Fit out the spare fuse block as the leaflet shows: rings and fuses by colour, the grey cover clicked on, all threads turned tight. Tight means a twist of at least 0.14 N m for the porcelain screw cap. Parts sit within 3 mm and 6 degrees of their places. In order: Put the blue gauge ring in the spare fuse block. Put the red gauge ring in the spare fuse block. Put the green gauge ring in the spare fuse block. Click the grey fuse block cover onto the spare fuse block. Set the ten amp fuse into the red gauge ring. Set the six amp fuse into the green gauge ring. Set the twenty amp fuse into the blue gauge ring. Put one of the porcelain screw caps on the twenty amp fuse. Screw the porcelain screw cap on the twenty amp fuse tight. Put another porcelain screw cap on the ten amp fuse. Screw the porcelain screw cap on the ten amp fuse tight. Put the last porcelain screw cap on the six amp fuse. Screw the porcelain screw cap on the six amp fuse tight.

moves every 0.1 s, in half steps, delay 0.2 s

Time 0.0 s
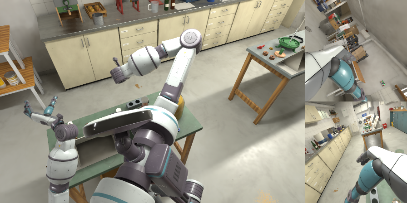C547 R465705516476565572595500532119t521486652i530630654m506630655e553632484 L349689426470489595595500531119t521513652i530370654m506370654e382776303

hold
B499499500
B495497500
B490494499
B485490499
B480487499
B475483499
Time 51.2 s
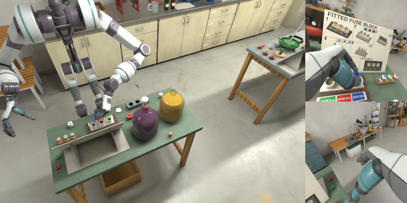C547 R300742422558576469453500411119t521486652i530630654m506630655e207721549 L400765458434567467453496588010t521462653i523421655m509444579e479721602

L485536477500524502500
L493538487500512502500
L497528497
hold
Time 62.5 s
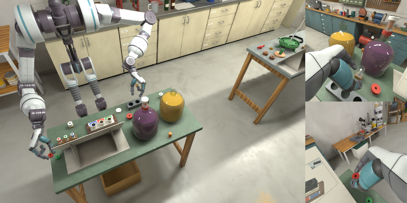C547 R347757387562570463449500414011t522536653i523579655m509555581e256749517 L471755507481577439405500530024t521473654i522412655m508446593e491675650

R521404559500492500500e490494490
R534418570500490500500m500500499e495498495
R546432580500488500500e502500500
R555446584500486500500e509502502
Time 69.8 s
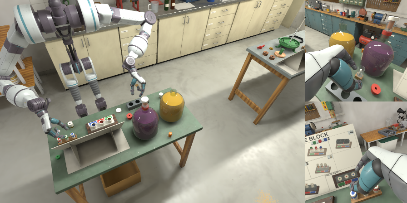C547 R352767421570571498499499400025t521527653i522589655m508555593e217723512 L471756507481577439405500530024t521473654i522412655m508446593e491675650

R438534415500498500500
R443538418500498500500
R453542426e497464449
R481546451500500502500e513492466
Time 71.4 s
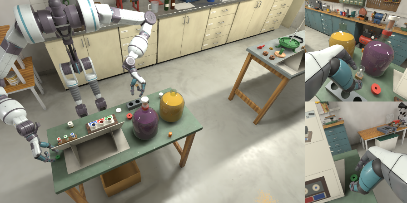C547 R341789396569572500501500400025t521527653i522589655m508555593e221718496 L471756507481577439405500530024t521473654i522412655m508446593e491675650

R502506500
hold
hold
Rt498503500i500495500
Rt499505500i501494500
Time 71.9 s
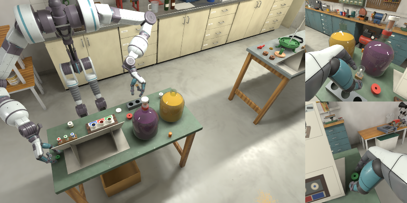C547 R342792396570572500501500400025t523527653i522589655m508555593e223721496 L471755507481577439405500530024t521473654i522412655m508446593e491675650

Ri501494500
Rt499505500i501494500
Rt498505500i500494500
Rt498505500i500494500
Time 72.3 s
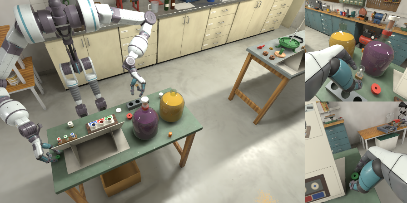C547 R342792396569572500501500400019t523530653i523583655m508555593e223721496 L471755508481577439405500530024t521473654i522412655m508446593e491675650

R500502500t498506500i501494500
Rt498506500i501494500
Rt498504499i500496499
Rt499507497i501493497m500499497
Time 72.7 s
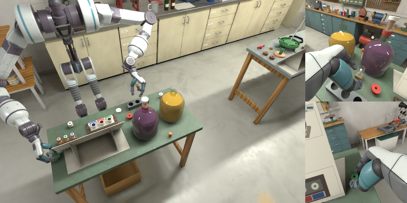C547 R342792396570572500501500400012t523533654i524577656m508555593e223721496 L471755507481577439405500530024t521473654i522412655m508446593e491675650

Rt499511496i501490496m500499496
Rt499511497
Rm500500496
Rm500500496
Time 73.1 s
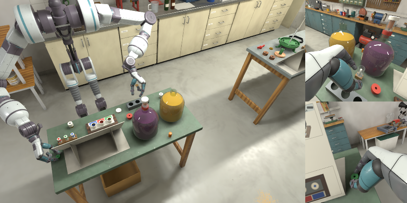C547 R342792396569572500501500400011t523534653i524576655m508554590e223721496 L471756507481577439405500530024t521473654i522412655m508446593e491675650

Rm500500496
Rm500500496
hold
R500492500m500500496
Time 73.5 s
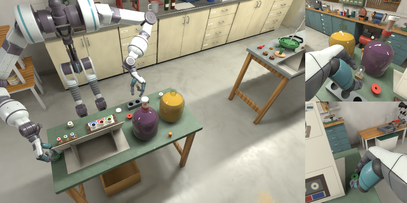C547 R342792396569572500500500400011t523534653i524576655m508554584e223721496 L471755507481577439405500530024t521473654i522412655m508446593e491675650

R500472500
R498448509t500509498i501493498m500501497
R493430524t502506499i501496499
R490424547t502505499m500501500e453468520
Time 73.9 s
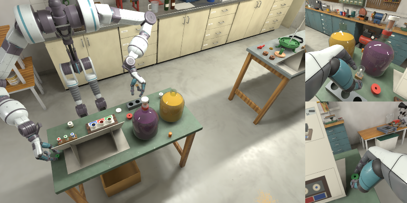C547 R342788396569572500500500400011t521534653i524576655m509554581e223720497 L471755507481577439405500530024t521473654i522412655m508446593e491675650

R492422565t502506499i501494499m500500501e449464530
R507432578500496500500t501507499e457472530
R532444581500490500500t501508499i501492498e476484520
R557466582502486500500t501509498i501491497m500501499
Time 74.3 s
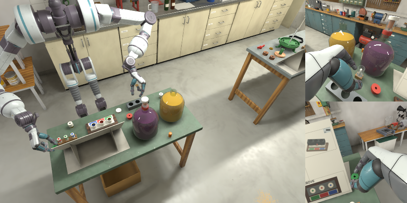C547 R340773406569572500500500400011t523534653i524577655m509555580e214715501 L471755507481577439405500530024t521473654i522412655m508446593e491675650

R576472576502482500500t501509498i501490497
R584482574502482500500
R585484571500482500500m500500499
R583484572500482500500t501508498i501492498
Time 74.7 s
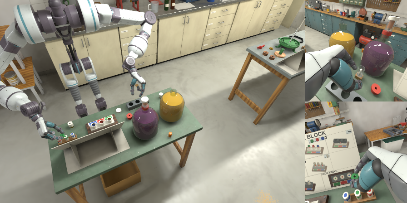C547 R352765423569572507510500400011t523535653i524576655m509556580e213715504 L471755507481577439405500530024t521473654i522412655m508446593e491675650

R583482572500482500500t502507498i501493498e535524482
R583484572502482500500t502508498i501492498
R583484570502482500500t501505499i501495498
R585486570502482500500t501506499i501494498m500500501
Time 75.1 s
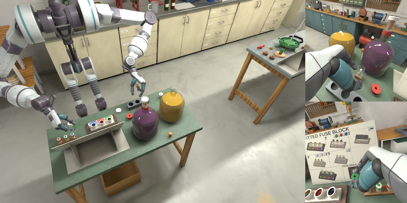C547 R369762438567573515522499402011t523535653i524577655m509556579e220721502 L471755507481577439405500530024t521473654i522412655m508446593e491675650

R587486569500482500500t501507499i501492498
R592494564500482500500t501506499i501493499e563536480
R596504555500480498500t501505499i501494499m500499501
R600516544502480498500i501495499m500499502
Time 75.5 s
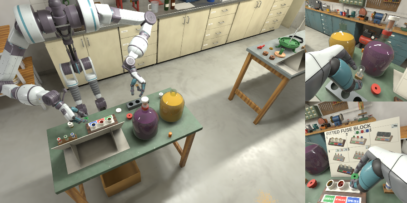C547 R389759454565573524535500406012t523534653i524577655m509556580e234730499 L471755507481577439405500530024t521473654i522412655m508446593e491675650

R601526533502482500500i501494498
R600534525500482500500t501507499i501493498
R595540520500484500500t501508499i501492498m500501499
R573546515500488500500t501509498i501491498m500501498
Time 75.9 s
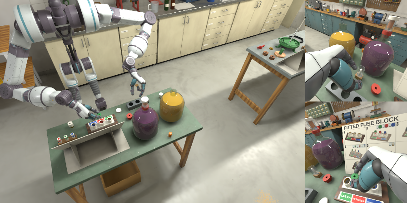C547 R407762462562572532546500411011t524534653i524577655m509555581e247736495 L471755507481577439405500530024t521473654i522412655m508446593e491675650

R541548508t501510497i501490497e535510492
R513542501500498500500t501509498e512504497
R500522498m500500499e500502502
Rt501506499i501494498e498500502
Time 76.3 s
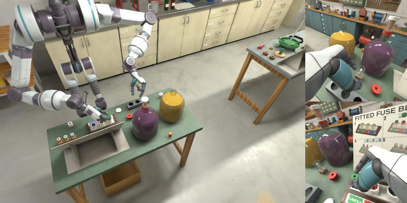C547 R420773465559572536553500415011t524535653i524576655m509556579e261740491 L471756507481577439405500530024t521473654i522412655m508446593e491675650

Rt500504499i500496499m500500501
Rm500499503
R500506500m500499503
R499510496502500498500m500499503
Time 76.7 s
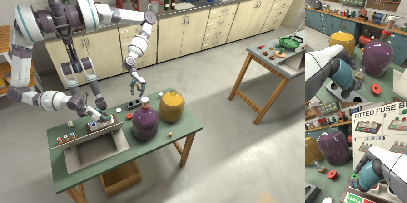C547 R420773465559572536552500415012t523534653i523577655m509556580e261740492 L471755507481577439405500530024t521473654i522412655m508446593e491675650

R499514496
R499514496
R500512500
R500510500
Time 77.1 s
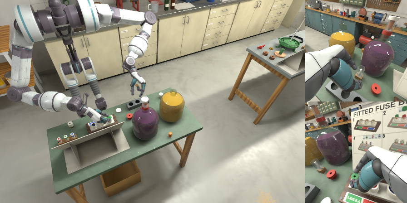C547 R420775465560571537553500415011t523534653i523577655m509554583e260740492 L471755507481577439405500530024t521473654i522412655m508446593e491675650

R500508500
hold
Rt500505499
Rt500506499i501494499
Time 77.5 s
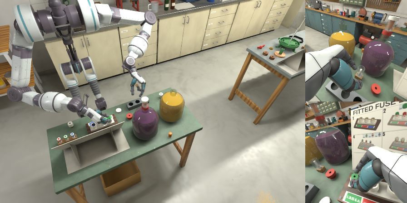C547 R420777464560571537553500415011t524534653i523577655m509554583e261740492 L471755507481577439405500530024t521473654i522412655m508446593e491675650

Rt500507499i501493498m500501499
Rt500504499i500497499m500500499
Rt500499500i500501500m500499500
Rm500499501
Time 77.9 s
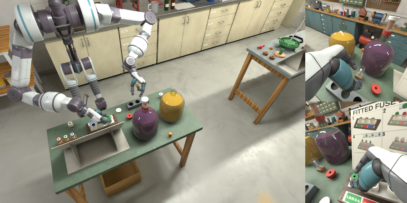C547 R420777464560571537552500415011t524534653i524576655m509555582e261740492 L471755507481577439405500530024t521473654i522412655m508446593e491675650

Rt500499500i500501500
R500502500t500499500i500501500
Rt500498500i500502500
Rt499494500i499506500
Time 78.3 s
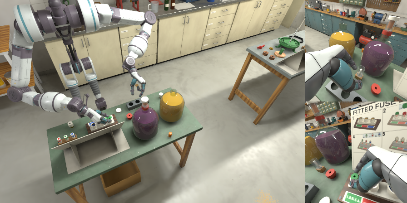C547 R420777464560571537552500415013t524533653i524578655m509554583e261740492 L471755507481577439405500530024t521473654i522412655m508446593e491675650

Rt498491500i498512500m500500503
Rt497492499i498511499m500500506
Rt498498500i499504500m500500506
Rt499502500m500501506
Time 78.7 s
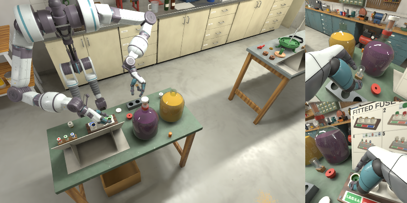C547 R420777465560571537552500415025t523526653i522587655m509554585e261740493 L471755507481577439405500530024t521473654i522412655m508446593e491675650

Rt500504500i500498500m500500503
Rm500500503
hold
hold
hold
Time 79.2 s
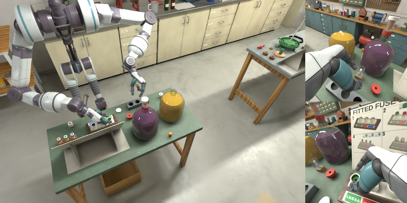C547 R420777464560571537552500415024t522527653i522588655m509554593e261740492 L471755507481577439405500530024t521473654i522412655m508446593e491675650

R500480502t500496500i500504500 L516478497500498500500
R506460507t499492500i499508500 L532454495498496500500
R527458529498500500500t499490500i499510500 L543432493498496500500
R552476558498502502500t500489500i500511500 L547428492498494500500
R568490579499502504500t501491500i500509500 L553424488498492500500
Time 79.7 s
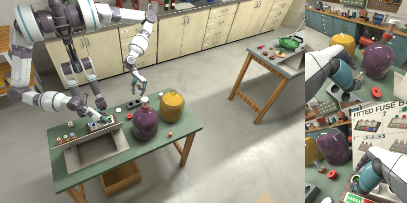C547 R420773465560571536552500415029t521524653i522593655m509554593e261740492 L474751507482576438404500529024t521473654i522412655m508446593e493670649

R575496582497502505500 L555422490498492500500
R575502582497504505500t500497500i500502500e580540556 L553422490498494500500e529328434
R573504582 L551422489500494500500e510348451
R571502583499504504500 L545430490500494500500e496400480
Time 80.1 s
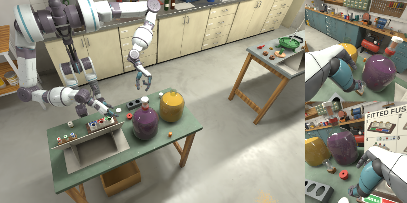C547 R432770479559573535552500414047t522512653i521604655m509554593e273748501 L485736505484575436403500524024t521473654i522412655m508446593e501643642

R572500585497502505500 L538440494500494500500e490442502
R574500584497502505500 L524466499e492478512
R575504582497504505500 Le497492507
R572510576
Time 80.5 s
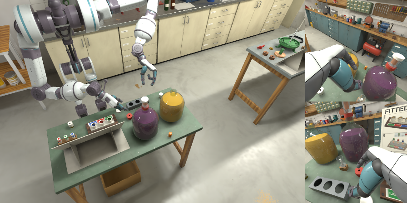C547 R447770495557575533550500413048t521511653i521605655m509554593e290755513 L494721503486575435402500521024t521473654i522412655m508446593e501620636

R565518566498502502500
R547532547498502502500
R533534528
R515526511 L500498500
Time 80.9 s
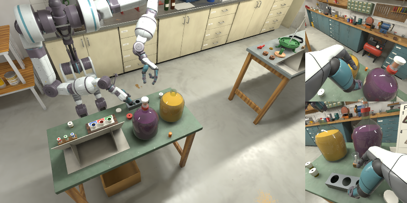C547 R461772511556577531548500412048t521511653i521605655m509554593e305757525 L495720503487575435402500520024t521473654i522412655m508446593e501620636

hold
hold
hold
R506512499500498500500e504498489
